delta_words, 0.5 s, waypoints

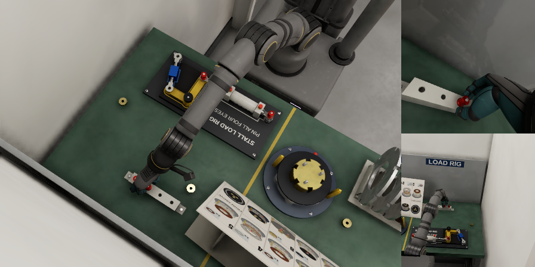R -105 1023 202, 0 100 0, -84 0 -55, 25, tips 13 20 105, 17 57 105, 4 59 105. Base. Camera 1066, 4 94 33, 100 -4 0

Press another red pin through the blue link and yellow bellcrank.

R down 4 tipaway 0 close 17t500509500i500495500m500490501 B500501500
